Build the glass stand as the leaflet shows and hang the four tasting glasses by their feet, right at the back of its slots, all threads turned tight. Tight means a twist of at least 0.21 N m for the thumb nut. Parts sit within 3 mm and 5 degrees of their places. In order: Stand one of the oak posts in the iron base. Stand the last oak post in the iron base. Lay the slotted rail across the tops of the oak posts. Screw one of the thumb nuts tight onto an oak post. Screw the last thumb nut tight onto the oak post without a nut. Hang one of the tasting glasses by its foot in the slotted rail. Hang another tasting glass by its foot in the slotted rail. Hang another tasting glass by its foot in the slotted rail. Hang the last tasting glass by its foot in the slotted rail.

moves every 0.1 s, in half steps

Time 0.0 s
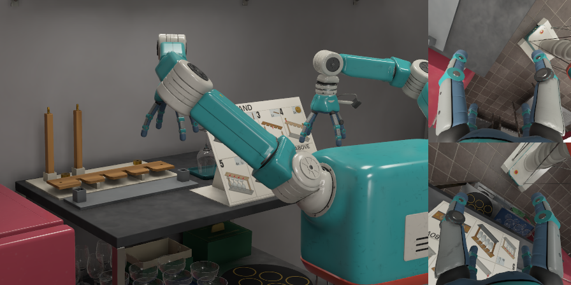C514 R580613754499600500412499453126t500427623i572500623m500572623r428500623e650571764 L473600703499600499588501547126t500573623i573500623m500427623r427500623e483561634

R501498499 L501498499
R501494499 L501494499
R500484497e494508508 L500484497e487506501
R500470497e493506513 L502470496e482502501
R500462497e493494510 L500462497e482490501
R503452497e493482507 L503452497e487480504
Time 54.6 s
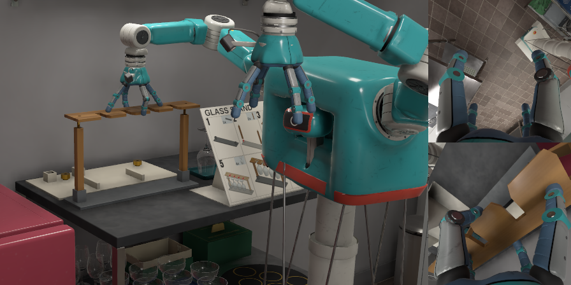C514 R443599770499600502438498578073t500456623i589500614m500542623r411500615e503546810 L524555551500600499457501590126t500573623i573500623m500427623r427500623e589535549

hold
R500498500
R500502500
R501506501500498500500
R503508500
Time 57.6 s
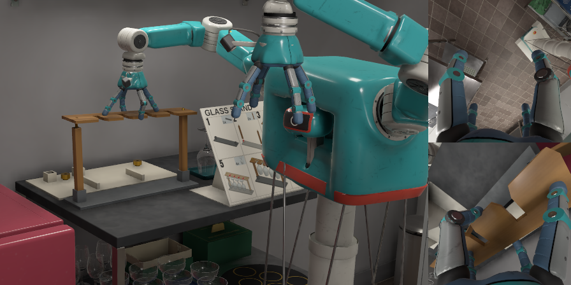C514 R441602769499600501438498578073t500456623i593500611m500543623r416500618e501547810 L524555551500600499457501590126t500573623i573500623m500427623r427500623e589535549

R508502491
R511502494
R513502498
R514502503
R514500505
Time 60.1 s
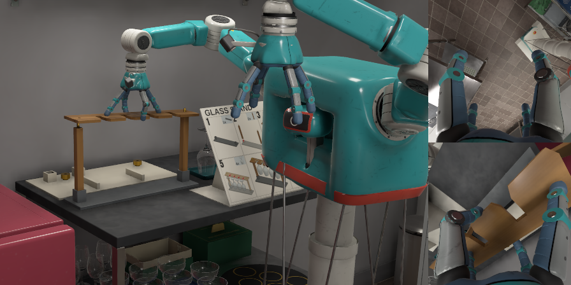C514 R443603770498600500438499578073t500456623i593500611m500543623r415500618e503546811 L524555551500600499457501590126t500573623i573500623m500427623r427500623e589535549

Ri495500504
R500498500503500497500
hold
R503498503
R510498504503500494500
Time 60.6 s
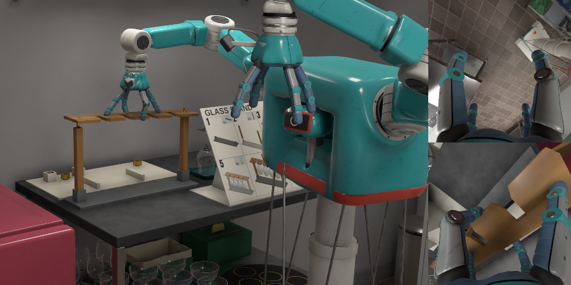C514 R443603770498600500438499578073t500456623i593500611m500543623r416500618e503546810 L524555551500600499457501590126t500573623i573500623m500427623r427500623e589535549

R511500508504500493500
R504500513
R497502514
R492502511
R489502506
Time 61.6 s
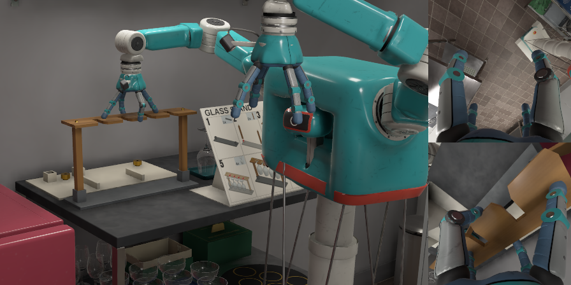C514 R441604770502600502438499578073t500456623i593500612m500543623r415500618e500548809 L524555551500600499457501590126t500573623i573500623m500427623r427500623e589535549

R510500487
R513500487
R514500494
R517500500
R518498504
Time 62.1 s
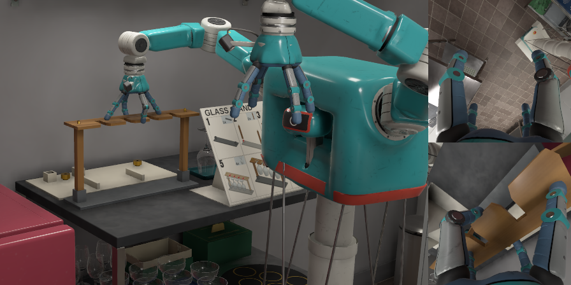C514 R443605768501600503438499578073t500457623i593500612m500543623r415500618e501547810 L524555551501600499457501590126t500573623i573500623m500427623r427500623e589535549

R517498508
R514498511
R509498514
R502500513
R496500516
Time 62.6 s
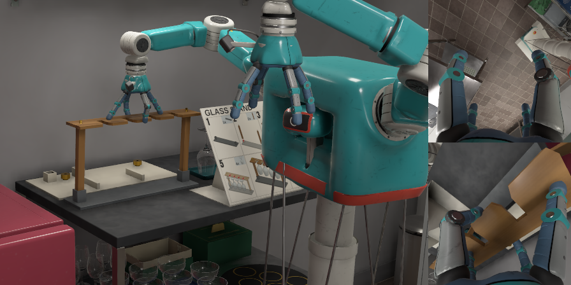C514 R444605770501600502438499578073t500456623i593500612m500543623r415500618e503546811 L524555550501600499457501590126t500573623i573500623m500427623r427500623e589535549

R495502511
R496500499
R498500490
hold
hold
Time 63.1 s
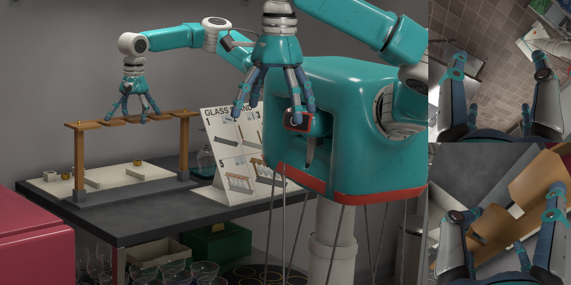C514 R443606770502600502438499578073t500456623i593500612m500543623r415500617e501547810 L524555551500600499457501590126t500573623i573500623m500427623r427500623e589535549

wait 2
R501502501499500501500
R503506500499500504500
R503510500
R501496501499500499500
hold
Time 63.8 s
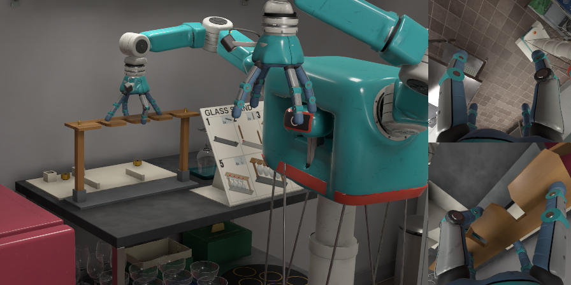C514 R443605770501600503438499578073t500456623i592500612m500543623r415500617e501547810 L525555551500600499457501590126t500573623i573500623m500427623r427500623e589535549

R499498501
hold
hold
hold
R500498500500500500500t500522495i496500503m500467489r502500501
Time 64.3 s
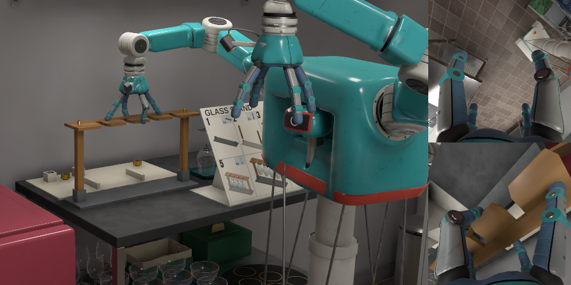C514 R443606770501600502438499578073t500457623i592500612m500543623r415500617e501547810 L524555551500600499457501590126t500573623i573500623m500427623r427500623e589535549

Rt500506499i499500501m500490499r501500500
Rt500499500i499500500m500501500r500500501
Rt500498500m500502500
Rt500497500i499500500m500503500r501500501
Rt500496500m500504500
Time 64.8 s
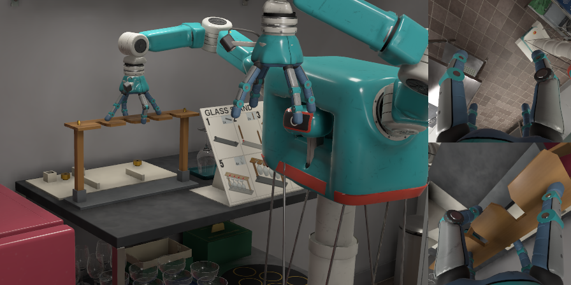C514 R443605770501600502438499578079t500454623i591500613m500546623r414500617e501547810 L524555551500600499457501590126t500573623i573500623m500427623r427500623e589535549

Rt500492500i503500497m500509500r496500497
Ri506500495m500507500r495500496
Rt500496500i504500496r494500495
Ri504500496r492500493
R503496500i503500497
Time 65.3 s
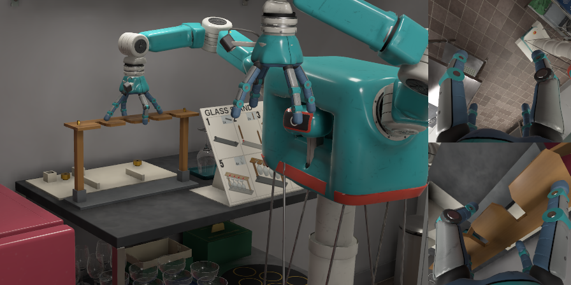C514 R443606770501600502438499578094t500446623i594500610m500553624r409500612e501547810 L524555551500600499457501590126t500573623i573500623m500427623r427500623e589535549

R501482501i502500498
R500470500r498500499
R500470500
R503476500
R501484501
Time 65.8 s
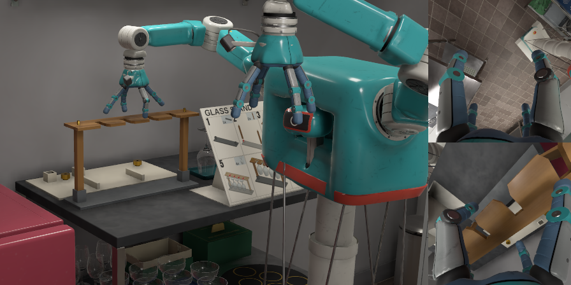C514 R443601770501600502438499578094t500447623i596500608m500554624r403500608e502547810 L524555551500600499457501590126t500573623i573500623m500427623r427500623e589535549

hold
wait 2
Rt500498501i499500502m500501500r501500501
Rt500493501i493500506m500506500r507500505
Rt500487501i484500511m500513500r515500510
Rt500484500i479500513m500517500r520500512
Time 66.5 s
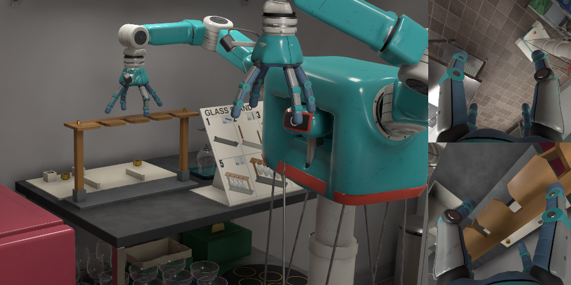C514 R443600770501600502438499578105t500440624i591500613m500559624r410500614e502547810 L524555551500600499457501590126t500573623i573500623m500427623r427500623e589535549

Rt500490499i482500510m500514499r517500509
Rt500493499r511500506
hold
Rm500501500
Rt500501500i498500501m500499500r502500501
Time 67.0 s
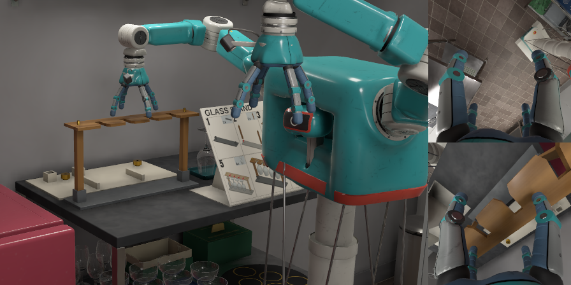C514 R443600770501600502438499578126t500427623i573500623m500573623r427500623e502547810 L524555551500600499457501590126t500573623i573500623m500427623r427500623e589535549

R501486501500498500500t500510500i490500500m500490500r510500500
R501470501500496500500t500512500i487500500m500488500r512500500
R500458508500490500500t500511500i489500500m500489500r511500500
R500456523500480500500t500508499i489500499m500489499r510500499
R499468541500472500500t500506500i488500500m500489500r510500500
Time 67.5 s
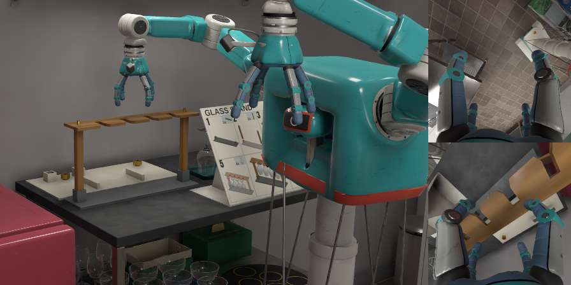C514 R443592773501600502429499571102t500442623i558500623m500557623r442500623e502545810 L524555551500600499457501590126t500573623i573500623m500427623r427500623e589535549

R497486558500468500500t500505500i488500500m500488500r511500500
R496508576500466500500t500505500i488500500m500488500r511500500
R494524595499462501500t500506500i488500500m500488500r511500500
R495532606499460501500t500508500i488500500m500488500r511500500
R495536612500460500500t500508500i488500500m500488500r512500500
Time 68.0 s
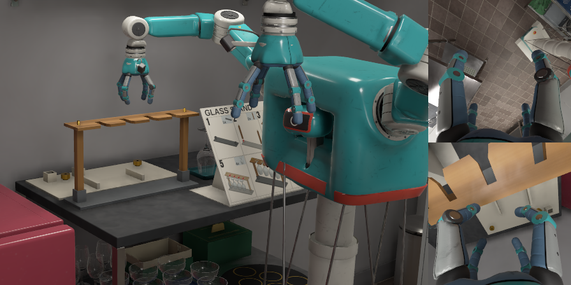C514 R441596797500600502410499543076t500451623i540500623m500540623r457500623e511542813 L524555551500600499457501590126t500573623i573500623m500427623r427500623e589535549

R495538615500458500500t500509500i488500500m500488500r512500500
R493538616500458500500t500508500i488500500m500488500r512500500
R493536613500460500500t500512500i495500500m500495500r511500500
R493536613500462500500t500512500i495500500m500495500r506500500
R493536605500466500500t500512500r504500500
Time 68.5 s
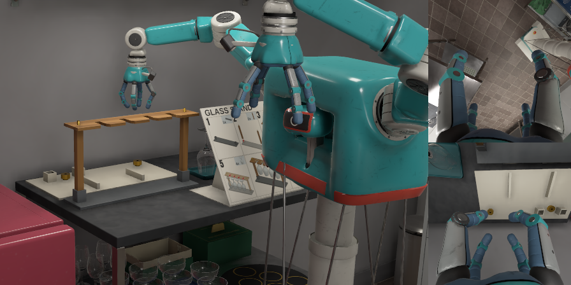C514 R439607827500600501400500509049t500467623i529500623m500529623r472500624e510544813 L524555551500600499457501590126t500573623i573500623m500427623r427500623e589535549

R496538593500470500500t500503499i492500498m500492498r507500498
R496546576500476500500t500511496i480500492m500480492r520500492
R497554561501484501500t500504499i495500498m500495498r506500498
R498568540500492500500t500513496i488500495m500487495r513500494
R500582523t500498502i511500504m500511504r489500504
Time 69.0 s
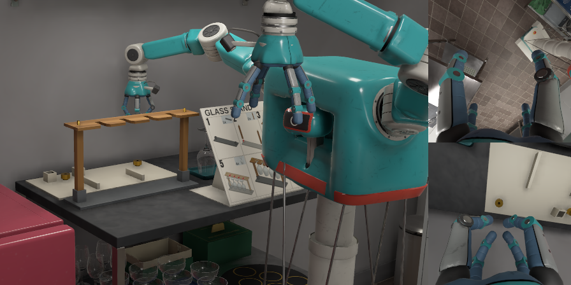C514 R438623844500600500400500493023t500478620i516500619m500515619r485500619e502553812 L524555551500600499457501590126t500573623i573500623m500427623r427500623e589535549

R500590511
R501588504
R501578501e480536492
R503566500
R500548500
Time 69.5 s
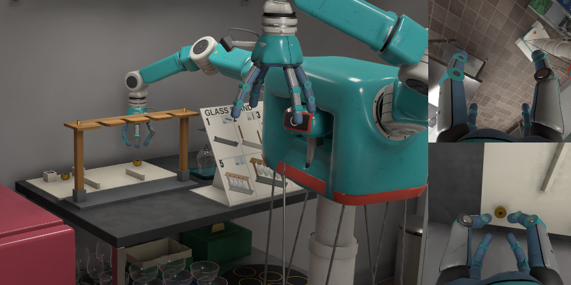C514 R438643845500600501400500493040t500473623i526500623m500526623r474500623e497564810 L524555551500600499457501590126t500573623i573500623m500427623r427500623e589535549

R501534501
R500518500499500501500
hold
hold
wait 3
R503500500t500501500r501500500
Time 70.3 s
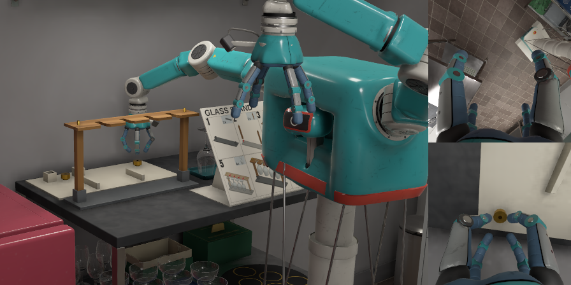C514 R438648845500600500400500493040t500473623i527500623m500527623r473500623e495567810 L524555551500600499457501590126t500573623i573500623m500427623r427500623e589535549

R501510499t500503499i496500499m500496499r504500499
R503522497500498500500t500507498i491500497m500491497r510500497
R503534497t500502499i497500499m500497499r504500499
R503538497t500498501i502500501m500502501r498500501
R501532499
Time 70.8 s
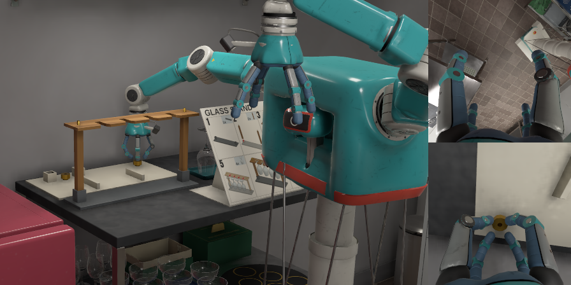C514 R438655844500600500400500492032t500477622i522500622m500522622r479500622e494571809 L524555551500600499457501590126t500573623i573500623m500427623r427500623e589535549

R500522500
R501510501
hold
Rr499500500
Rt500504500i496500500m500496500r505500500
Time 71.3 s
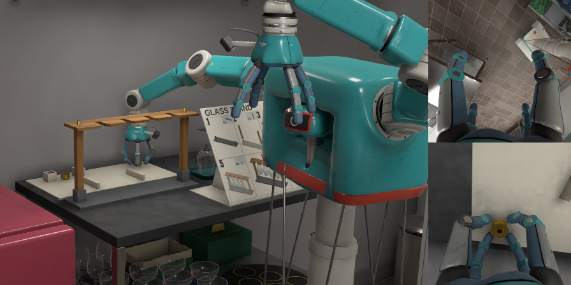C514 R438658844500600500400500492038t500474623i525500623m500525623r475500623e494574809 L524555551500600499457501590126t500573623i573500623m500427623r427500623e589535549

Rt500510500i490500500m500490500
Rt500505500i495500500m500495500
Rt500505500i495500500m500495500r506500500
Rt500502499i499500499m500498499r502500499
Rt500506498i492500497m500492497r507500497
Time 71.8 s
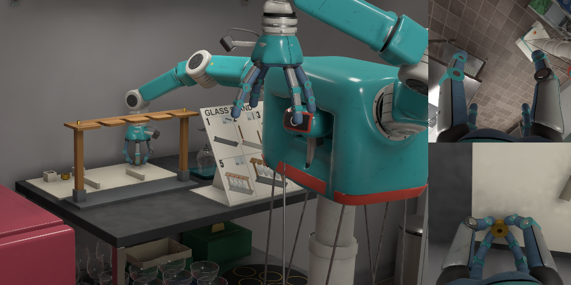C514 R438658844500600500400500492027t500480624i520500624m500521624r480500624e494574809 L524555551500600499457501590126t500573623i573500623m500427623r427500623e589535549

Rt500510496i486500494m500486494r513500494
Rt500509496i487500495r512500495
Ri489500495
hold
Ri489500495r511500495
Ri488500495m500487494
hold
R501494501t500509495i488500494m500486493r512500494
R501480501500492500500i487500494r513500494
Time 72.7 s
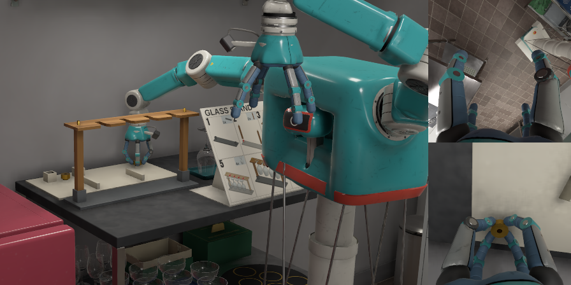C514 R438658844500600500400500492024t500482623i518500623m500519623r481500623e494574809 L524555551500600499457501590126t500573623i573500623m500427623r427500623e589535549

R500460500500482500500
R501434499500464500500
R503414497500448500500t500510496i486500494m500485493
R511400491500436500500t500511495i485500492m500484492r515500493
R518398481500428500500i484500492m500483492
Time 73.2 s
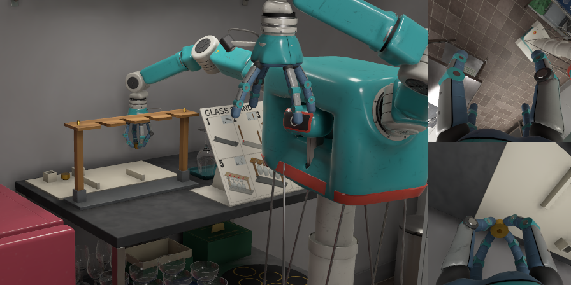C514 R439640843500600501410500456024t500482623i518500623m500519623r481500623e499561812 L524555551500600499457501590126t500573623i573500623m500427623r427500623e589535549

R533402466499420499500
R546412450497414500500
R557418438497410500500
R563424433499406499500e579426502
R565426430499404499500e581440500
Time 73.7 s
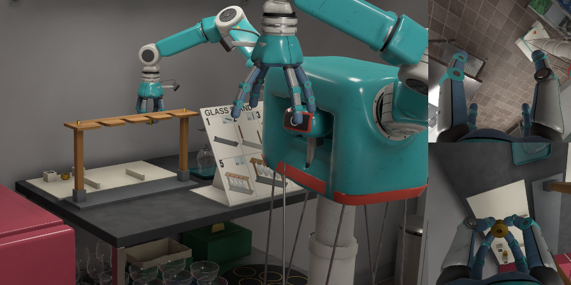C514 R449619831500600500462500408024t500482623i518500623m500519623r481500623e517538814 L524555551500600499457501590126t500573623i573500623m500427623r427500623e589535549

R565428430497404500500
R565428430497404500500
R563428430499406499500
R558432434500408500500
R554438441497410500500
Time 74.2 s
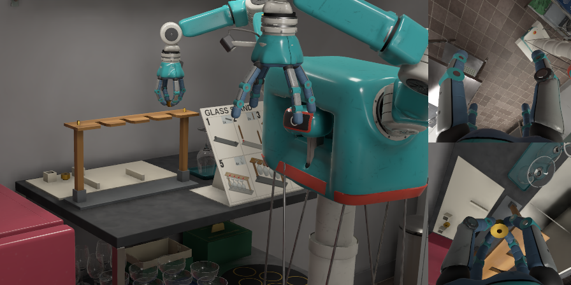C514 R468599811500600501555501416024t500482623i518500623m500519623r481500623e538527812 L524555551500600499457501590126t500573623i573500623m500427623r427500623e589535549

R547448448497416500500
R539458457499424499500
R532474464500432500500e528516508
R525490471500440500500e523526514
R517506483499456499500e509522511
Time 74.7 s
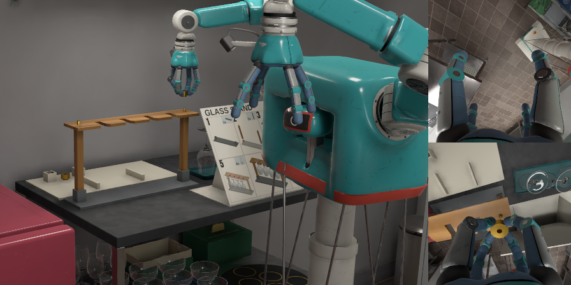C514 R478590800500600500594501465024t500482623i518500623m500519623r481500623e549530813 L524555551500600499457501590126t500573623i573500623m500427623r427500623e589535549

R507514493499474499500
R503510497499488499500
hold
hold
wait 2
R499500501
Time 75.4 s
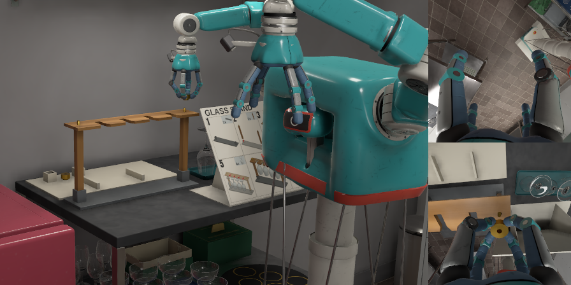C514 R479592799501600500598499482024t500482623i518500623m500519623r481500623e549531814 L524555551500600499457501590126t500573623i573500623m500427623r427500623e589535550

R500504503
R499506504
R499506504
R499506504
R499506504
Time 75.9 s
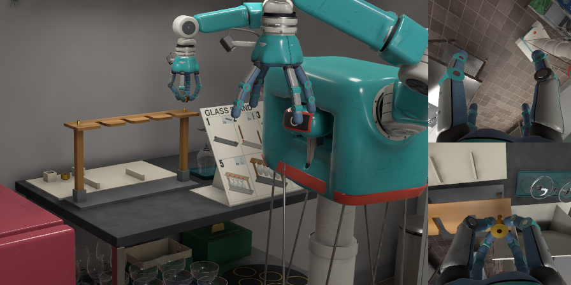C514 R479594799501600500598499482024t500482623i518500623m500519623r481500623e548531814 L524555551500600499457501590126t500573623i573500623m500427623r427500623e589535549

R499506504
R499506504
R499506504
R499506504
R499504501
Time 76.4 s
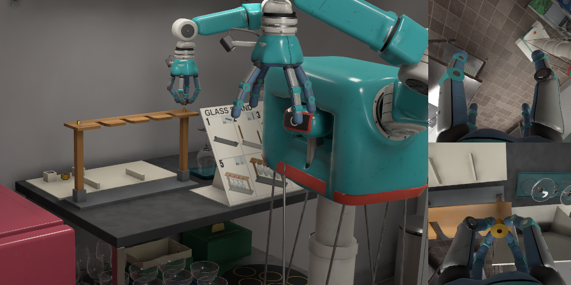C514 R478597800501600500598499482024t500482623i518500623m500519623r481500623e548532814 L524555551500600499457501590126t500573623i573500623m500427623r427500623e589535549

R501504499
R503506497
R504506496
R504506496
R504504499
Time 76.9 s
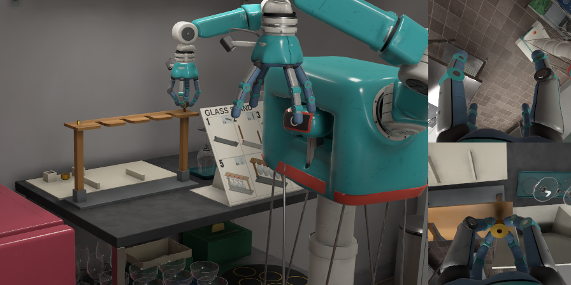C514 R478599800501600500598499482024t500482623i518500623m500519623r481500623e547532814 L524555551500600499457501590126t500573623i573500623m500427623r427500623e589535549

R503504500
R501506501
R500508500
R500508500
R500506500
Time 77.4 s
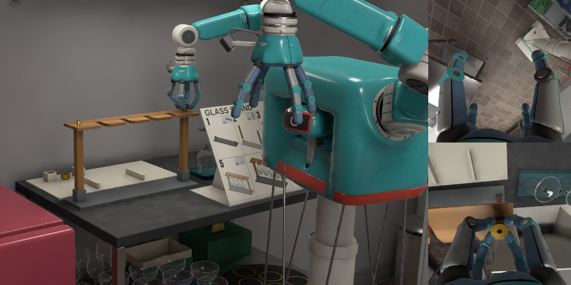C514 R478601800500600500598500482024t500482623i518500623m500519623r481500623e547532814 L524555551500600499457501590126t500573623i573500623m500427623r427500623e589535549

R501506501500500500500
R501498501
hold
hold
hold
hold
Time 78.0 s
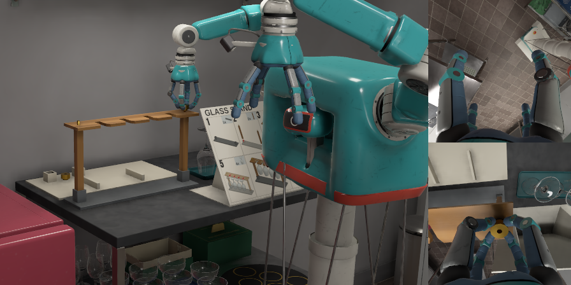C514 R478601800500600500598500482024t500482623i518500622m500519623r481500623e547532814 L524555551500600499457501590126t500573623i573500623m500427623r427500623e589535549

hold
R500498500500548500500i486499493m501484492
R501500499500596500500
R503500500500614500500t500510496i487499494m501485493r513499494
R501500501501614499500m501485493
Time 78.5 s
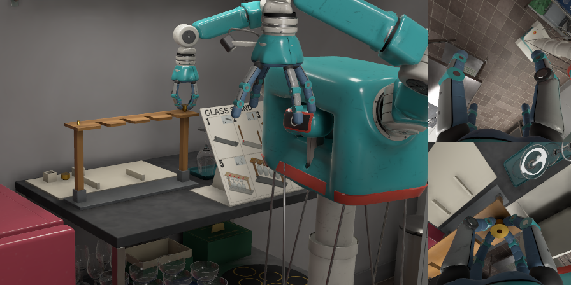C514 R479601799500600500567500426024t500482623i518500622m500519623r481500623e547529813 L524555551500600499457501590126t500573623i573500623m500427623r427500623e589535549

R500500500501616499500t500509496m501486493
R500500500501616499500
R500500500500616500500i488499495m501486494
R501500501500616500500
R501500501500616500500
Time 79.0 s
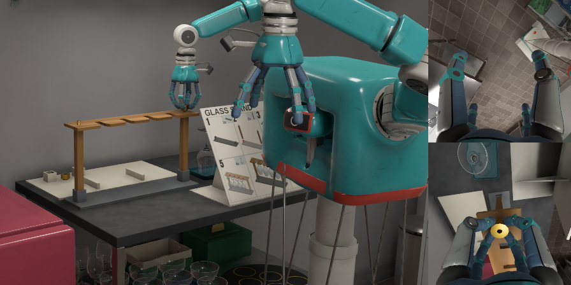C514 R478601799500600500467500406024t500482623i518500623m500519623r481500623e546522808 L524555551500600499457501590126t500573623i573500623m500427623r427500623e589535549

R501500501501616499500m501486494r512499495
R500500500501616499500e496490493
R500500500500616500500e499502501
R501500501500616500500e500502503
R501500501500616500500e500504503
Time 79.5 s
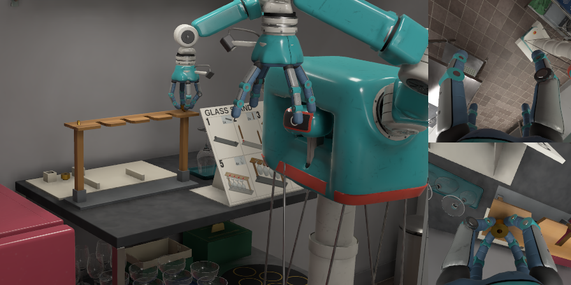C514 R478601799500600500401500485024t500482623i518500623m500519623r481500623e545520806 L524555551500600499457501590126t500573623i573500623m500427623r427500623e589535549

R500500500500616500500e499502501
R501500501501616499500e496500499
R501500501501616499500e497500500
R501500501500616500500e497498497
R501500501500616500500e500500500
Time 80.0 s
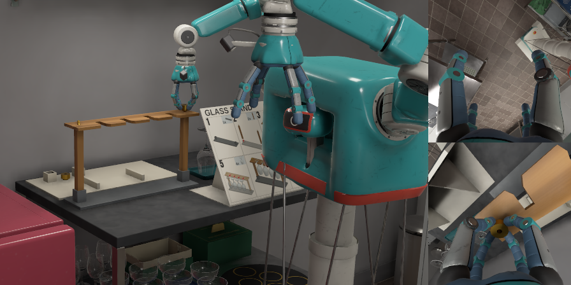C514 R478601799500600500431500572024t500482623i518500623m500519623r481500623e545520806 L524555551500600499457501590126t500573623i573500623m500427623r427500623e589535549

R501500501500616500500e499500499
R500500500500616500500e497500500
R501500501501616499500e499504504
R501500501501616499500e497500500
R501500501500616500500t500507497i491500496m501489495r509500496e499500499
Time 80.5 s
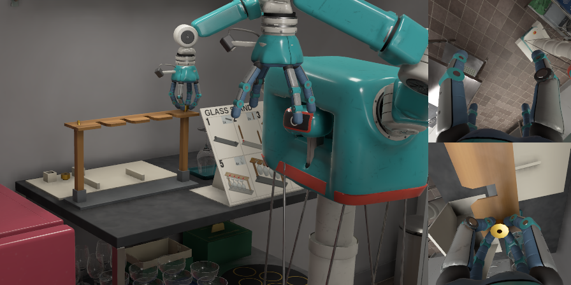C514 R478601799500600500541500591024t500482623i518500623m500519623r481500623e545520806 L524555551500600499457501590126t500573623i573500623m500427623r427500623e589535549

R501500501500616500500t500502499i497500499m500496499r503500499
R501500501500608500500t500499500i501500500m500501500r499500500e494488489
R501500501501568499500t500498500i502500500m500502500r498500500
R501500501500518500500t500497500i503500500m500503500r497500500
R500500500500456500500t500496500i504500500m500504500r496500500
